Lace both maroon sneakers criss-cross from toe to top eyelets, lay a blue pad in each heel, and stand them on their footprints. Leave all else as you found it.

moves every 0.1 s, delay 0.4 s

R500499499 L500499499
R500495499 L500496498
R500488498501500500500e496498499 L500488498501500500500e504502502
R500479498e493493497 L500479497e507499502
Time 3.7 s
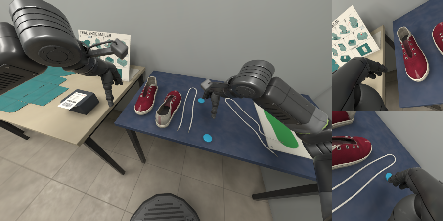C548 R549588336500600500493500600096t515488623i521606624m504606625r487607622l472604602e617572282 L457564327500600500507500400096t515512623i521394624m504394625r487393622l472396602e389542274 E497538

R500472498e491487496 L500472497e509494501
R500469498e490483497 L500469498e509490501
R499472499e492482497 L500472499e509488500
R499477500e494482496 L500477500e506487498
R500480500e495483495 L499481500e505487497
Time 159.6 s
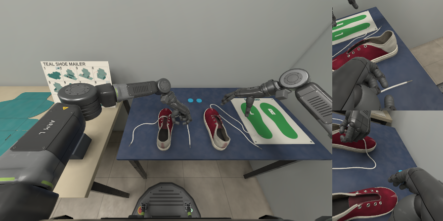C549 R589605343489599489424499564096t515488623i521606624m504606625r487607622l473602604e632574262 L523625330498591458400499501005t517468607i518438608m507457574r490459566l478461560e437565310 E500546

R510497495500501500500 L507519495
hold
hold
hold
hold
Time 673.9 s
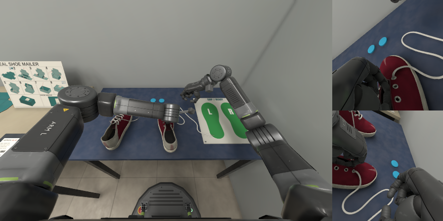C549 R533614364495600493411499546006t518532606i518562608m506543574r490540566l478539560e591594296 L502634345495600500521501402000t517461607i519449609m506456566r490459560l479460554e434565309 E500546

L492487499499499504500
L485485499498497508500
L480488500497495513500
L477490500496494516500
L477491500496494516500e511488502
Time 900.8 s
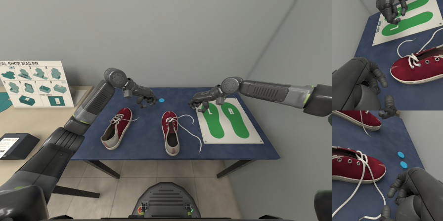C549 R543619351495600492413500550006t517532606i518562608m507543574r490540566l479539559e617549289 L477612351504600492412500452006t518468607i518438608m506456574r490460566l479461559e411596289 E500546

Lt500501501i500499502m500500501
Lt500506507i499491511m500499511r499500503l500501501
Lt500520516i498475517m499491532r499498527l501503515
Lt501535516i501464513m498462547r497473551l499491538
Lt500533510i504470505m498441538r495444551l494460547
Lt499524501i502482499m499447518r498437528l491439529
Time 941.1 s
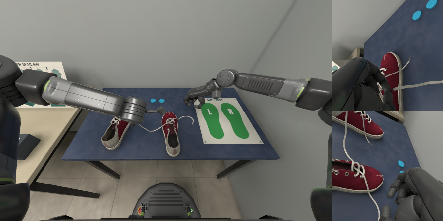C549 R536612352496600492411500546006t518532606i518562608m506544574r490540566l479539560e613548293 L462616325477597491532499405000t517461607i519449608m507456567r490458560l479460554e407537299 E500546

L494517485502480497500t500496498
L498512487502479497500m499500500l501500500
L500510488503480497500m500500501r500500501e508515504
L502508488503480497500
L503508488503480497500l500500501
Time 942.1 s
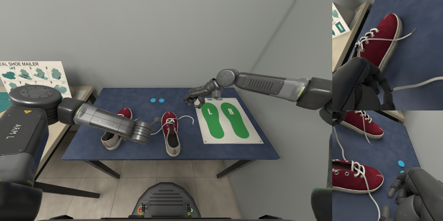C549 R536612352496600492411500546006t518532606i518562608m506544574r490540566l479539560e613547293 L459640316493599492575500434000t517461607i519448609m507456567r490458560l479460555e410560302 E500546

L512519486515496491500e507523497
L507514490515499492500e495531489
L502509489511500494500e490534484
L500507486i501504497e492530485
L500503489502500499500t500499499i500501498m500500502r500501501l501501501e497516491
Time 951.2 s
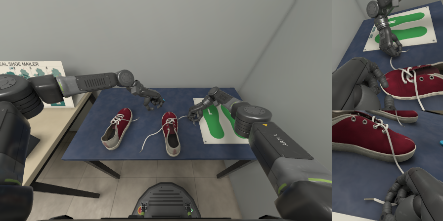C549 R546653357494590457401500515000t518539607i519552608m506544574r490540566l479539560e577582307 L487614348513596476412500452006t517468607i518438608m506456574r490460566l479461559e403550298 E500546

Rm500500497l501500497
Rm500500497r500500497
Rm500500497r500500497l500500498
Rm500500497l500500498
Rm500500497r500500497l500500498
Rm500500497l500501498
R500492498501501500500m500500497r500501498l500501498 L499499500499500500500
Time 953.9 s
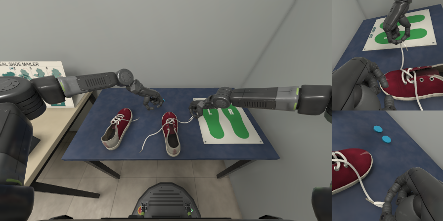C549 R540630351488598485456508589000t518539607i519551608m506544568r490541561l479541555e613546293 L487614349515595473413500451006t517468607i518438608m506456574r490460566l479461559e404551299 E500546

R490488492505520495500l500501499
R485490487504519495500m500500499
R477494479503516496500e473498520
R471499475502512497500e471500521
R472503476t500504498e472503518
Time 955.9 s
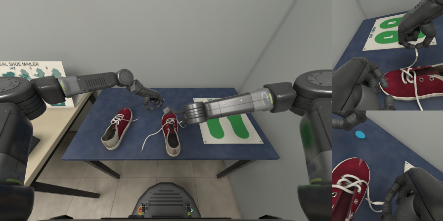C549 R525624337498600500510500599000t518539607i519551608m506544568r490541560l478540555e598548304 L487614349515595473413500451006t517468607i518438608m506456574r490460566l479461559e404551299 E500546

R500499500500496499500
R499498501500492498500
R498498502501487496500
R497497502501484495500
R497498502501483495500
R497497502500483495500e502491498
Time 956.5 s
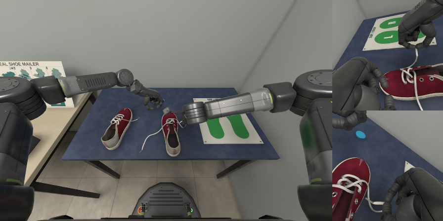C549 R525624337498600500508500600000t518539607i519551608m506544568r490541561l478540555e598547304 L487614349515595473413500451006t517468607i518438608m506456574r490460566l479461559e404551299 E500546

R497498502500483495500
R497497502501484496500
R498499500501488497500
R499498500500493498500
R499499500500496499500
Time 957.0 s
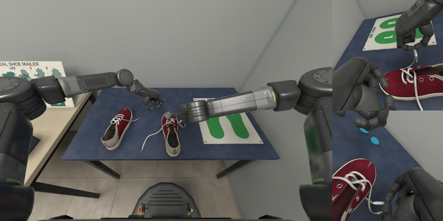C549 R524624339506600502482499598000t518539607i519551608m506544568r490541561l478540555e599545303 L487614349515595473413500451006t517468607i518438608m506456574r490460566l479461559e404551299 E500546

hold
R500499499
hold
hold
hold
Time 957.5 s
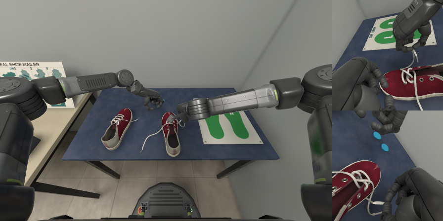C549 R523624340510599504465500594000t518539607i519551608m506544568r490541561l478540555e599543303 L487614349515595473413500451006t517468607i518438608m506456574r490460566l479461559e404551299 E500546

R499499500501496499500
R498499500502491497500
R496498501503487495500e497491501
R495498501503484494500
R494498501503483494500
R495498501503484495500
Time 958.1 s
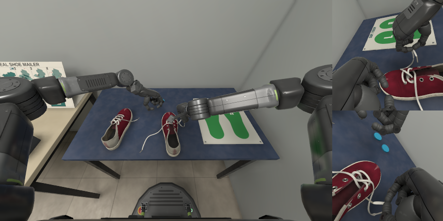C549 R523624340511599505463500593000t518539607i519551608m506544568r490541561l478540555e599543303 L487614349515595473413500451006t517468607i518438608m506456574r490460566l479461559e404551299 E500546

R497498500502487496500
R498498500502491497500
hold
hold
R500499499500500500500
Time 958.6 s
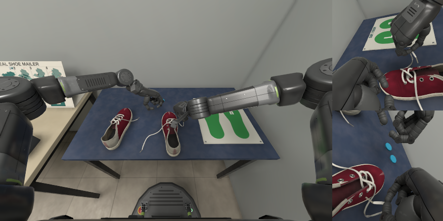C549 R521623341517598514440500580000t518539607i519551608m506544568r490541561l478540555e597539303 L487614349515595473413500451006t517468607i518438608m506456574r490460566l479461559e404551299 E500546

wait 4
R499502498
R497504498
hold
R499501499
hold
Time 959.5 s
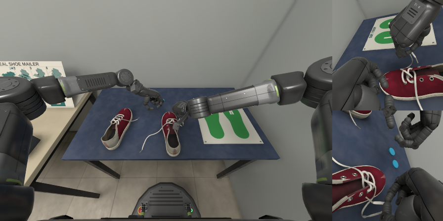C549 R520623341519597517434500575000t518539607i519551608m506544568r490541561l478540555e597539303 L487614349515595473413500451006t517468607i518438608m506456574r490460566l479461559e404551299 E500546

hold
hold
hold
hold
hold
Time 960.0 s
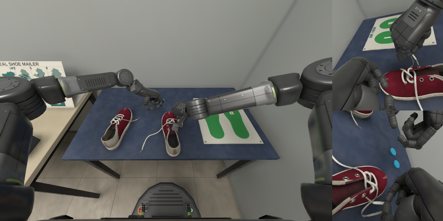C549 R520624341519597517434500575000t518539607i519551608m506544568r490541561l478540555e596540303 L487614349515595473413500451006t517468607i518438608m506456574r490460566l479461559e404551299 E500546

hold
hold
hold
hold
R498500499
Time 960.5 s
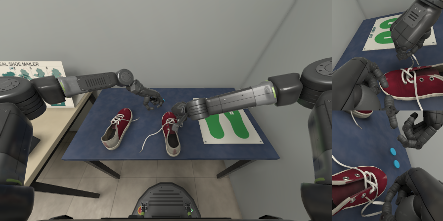C549 R520624341519597517434500575000t518539607i519551608m506544568r490541561l478540555e596540303 L487614349515595473413500451006t517468607i518438608m506456574r490460566l479461559e404551299 E500546

R497501498
R496502497
R496502497
hold
hold
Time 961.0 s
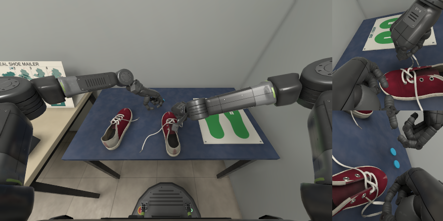C549 R519624341519597517434500575000t518539607i519551608m506544568r490541561l478540555e596540304 L487614349515595473413500451006t517468607i518438608m506456574r490460566l479461559e404551299 E500546

hold
R499499499500494500500
R497500500500488500500e502495498
R496500500500484500500
R495501500500484501500
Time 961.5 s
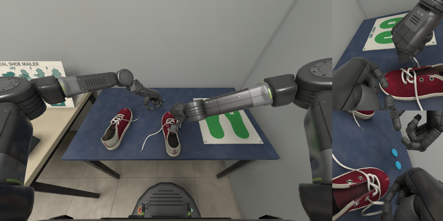C549 R518625340519597517434500575000t518539607i519551608m506544568r490541561l478540555e595541304 L487614349515595473413500451006t517468607i518438608m506456574r490460566l479461559e404551299 E500546

R496503498497489504500
R498503498495497507500
R500503499492505509500
R502503499490510511500
R504502500489513511500
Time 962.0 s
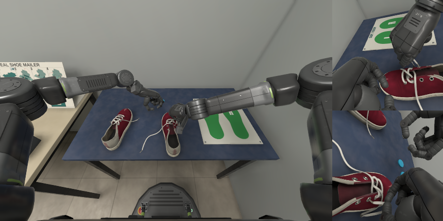C549 R516627341514597520419500559000t518539607i519551608m506544568r490541561l478540555e596540304 L487615349515595473413500451006t517468607i518438608m506456574r490460566l479461559e404551299 E500546

R505503500488514511500
R504503500488514511500e509507496
R504503500489514511500e508507496
R503503498490515510500
R503501498491516510500
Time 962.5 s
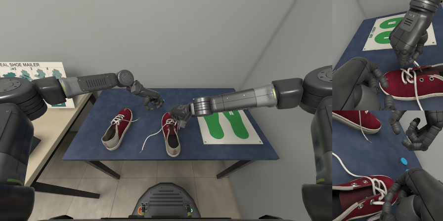C549 R516629340499600503428497569000t518539607i519551608m506544568r490541561l478540555e600543302 L487615349515595473413500451006t517468607i518438608m506456574r490460566l479461559e404551299 E500546

R504504497491516509500
R504503497491516508500
R502503497493514506500
R500502496496509504500
R498501496501502500500
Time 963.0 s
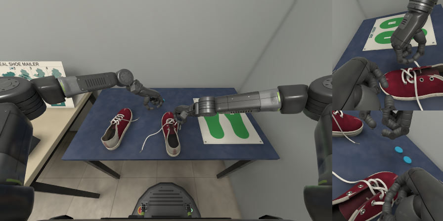C549 R517630339480597487448501586000t518539607i519551608m506544568r490541561l478540555e605547299 L487614349515595473413500451006t517468607i518438608m506456574r490460566l479461559e404551299 E500546

R496499497506496497500
R494500497512491497500
R495500496515489499500
R496499496517488500500
R497499497517489500500
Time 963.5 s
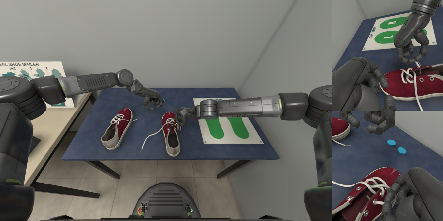C549 R517631338472595485462504592000t518539607i519551608m506544568r490541561l478540555e608553297 L487614349515595473413500451006t517468607i518438608m506456574r490460566l479461559e404551299 E500546

R498499497514491500500
R498499497510494501500
R499499498505497501500
hold
hold
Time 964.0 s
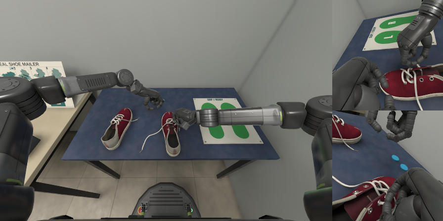C549 R515632338474597505446482582000t518539607i519551608m506544568r490541561l478540555e611559295 L487614349515595473413500451006t517468607i518438608m506456574r490460566l479461559e404551299 E500546

hold
Rt500501499i500500499m500500501r500500501l500499501
Rt500497499i499506499m500500502r500500502l501499503
Rt500494500i499510500m500501504l500499504
Ri499509500r500500502l500499504
Rm500500502r500500502l500500502
Rm500500502
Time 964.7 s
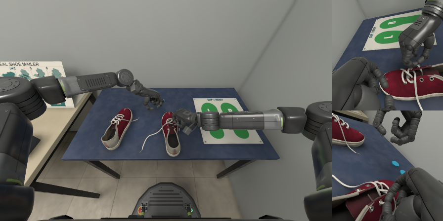C549 R515632338473596510443476578000t518539606i519552608m507544569r490541561l478540555e613563293 L487614349515595473413500451006t517468607i518438608m506456574r490460566l479461559e404551299 E500546

Rr500500502
Rm500500502r500499501
Rm500499501r500499501e501507498
Rr500499501e503517494
Re505524490
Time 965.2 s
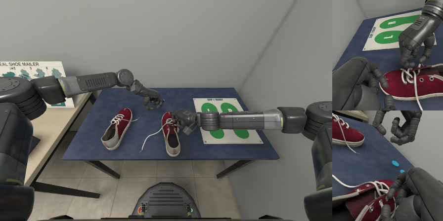C549 R515632338473596510443476578005t518533607i518561608m507544573r490541564l479539559e613563293 L487614349515595473413500451006t517468607i518438608m506456574r490460566l479461559e404551299 E500546

R500499499e504527489
Re503528488
Re501528488
Re500528487
Re499529487
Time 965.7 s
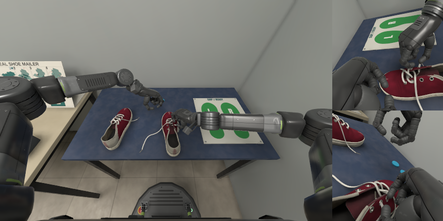C549 R515631337473596510443476578005t518533607i518562608m507543574r490540566l479539559e614568291 L487614349515595473413500451006t517468607i518438608m506456574r490460566l479461559e404551299 E500546

Re497530487
R499499499e495530487
Re494529487
R503493499e498516490
R508485500500499499500e504499496
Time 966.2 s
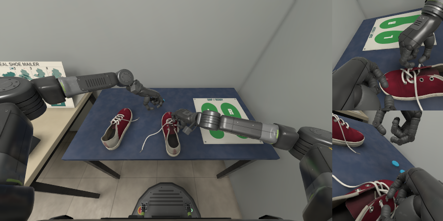C549 R515632338473596510443476578005t518533607i518562608m507543574r490540566l479539559e615582285 L487614349515595473413500451006t517468607i518438608m506456574r490460566l479461559e404551299 E500546

R514478503500495497500
R519477505498491495500
R522478508497487494500
R523479509496485493500
R523479510496484492500 L501497497503501502500
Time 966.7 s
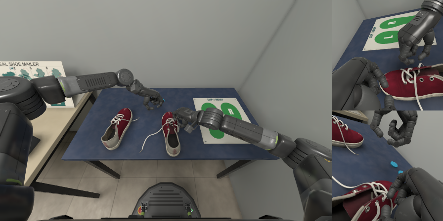C549 R517628338474596509442477578005t518533607i518562608m507543574r490540566l479539559e614591280 L487614349515595473413500451006t517468607i518438608m506456574r490460566l479461559e404551299 E500546

R523479509496484491500 L502495494507501504500
R522480509496484492500 L504492490511500505500
R520481508496485493500 L505492489512500506500
R515485506497488494500 L504493490511500506500
R510489503498492496500 L503494493508500504500
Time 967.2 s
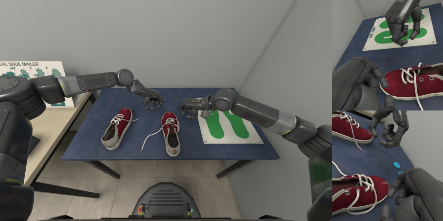C549 R528618342485599500423488563005t518533607i518562608m507543574r490540566l479539559e619577283 L487613348513596475412499452006t517468607i518438608m506456574r490460566l479461559e404551299 E500546

R505494501499495498500 L501496495505500502500
hold
R500499500
hold
L500499499
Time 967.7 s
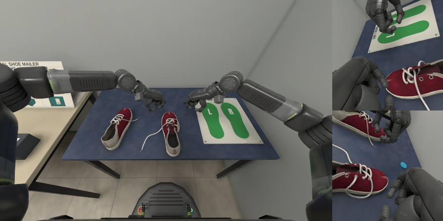C549 R536611346495600493411499546005t518533607i518562608m507543574r490540566l479539559e617571287 L489611345505600491413500451006t517468607i518438608m506456574r490460566l479461559e403541297 E500546

R499499498499502500500
R498501498498504501500
R497502497497508503500
R496504496496512505500
R496505495494515506500
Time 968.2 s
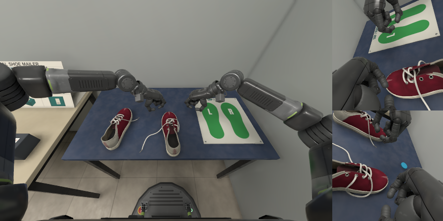C549 R537611346496600492411500545005t518533607i518562608m507543574r490540566l479539559e617571287 L489611345504600492413500452006t517468607i518438608m506456574r490460566l479461559e403540297 E500546

R495506495493516506500
R495506495493517506500
R495506495494518507500
R495506494493518507500
R494506494493517507500
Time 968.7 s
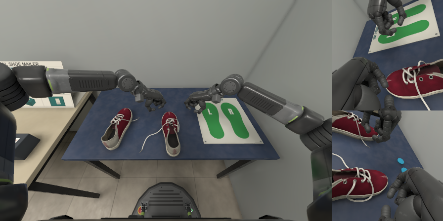C549 R535613344487598486421498561005t518533607i518562608m507543574r490540566l479539559e618572285 L489611345504600492412500452006t517468607i518438608m506456574r490460566l479461559e403540297 E500546

R494506495493517507500e504501495
R495506495493517506500e504501494
R495506495493518506500
R494506494493518507500
R494507493493518507500
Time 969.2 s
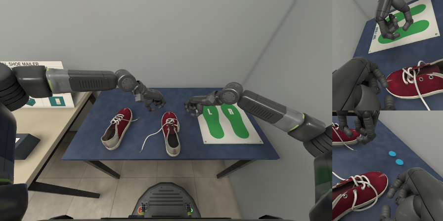C549 R532616342471594480442499582005t518533607i518562608m507543574r490540566l479539559e620575282 L489611345504600492412500452006t517468607i518438608m506456574r490460566l479461559e403540297 E500546

R495506494493517507500
R495506494493517507500
R495506494493517507500
R494506493494518506500
R494507493493518506500
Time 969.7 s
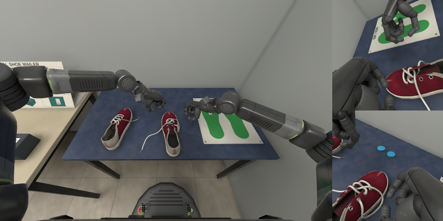C549 R529620339454587480469505595005t518533607i518562608m507543574r490540566l479539559e622577279 L489611345504600492413500452006t517468607i518438608m506456574r490460566l479461559e403540297 E500546

R492509493493517507500
R489513493493517507500
R485517493494515506500
R482522494e487519504
R482523495499503501500
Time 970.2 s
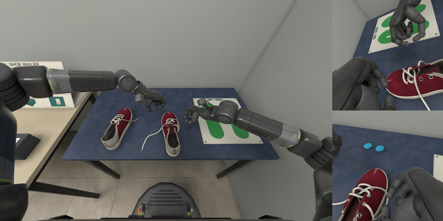C549 R526623337440579486498516599005t518533607i518562608m507543574r490540566l479539559e622582276 L489611345504600492413500452006t517468607i518438608m506456574r490460566l479461559e403540297 E500546

R486518497
R492511497
hold
R499500499
hold
